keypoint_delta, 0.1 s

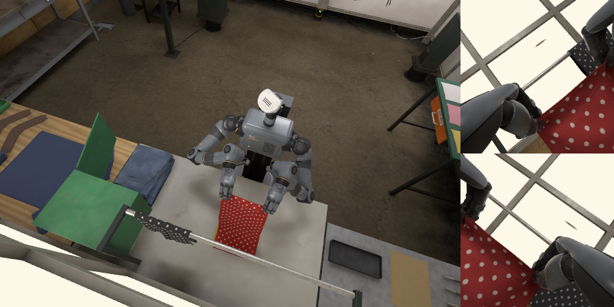R 39 1049 386, -9 78 -62, -12 -63 -77, 0, tips 14 44 122, 24 50 125, 6 53 126, -13 48 121. L 220 1052 328, -28 79 -55, 35 62 70, 0, tips 13 -41 123, 24 -49 125, 6 -50 126, -13 -48 121. Base. Camera 2290, 4 86 51, 100 -5 0

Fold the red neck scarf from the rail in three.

R504512509502508512502510511t509536478i498475486m500484491r500500500 L503513510505506510504508509t510461477i498525486m500515491r500500500 B500500500
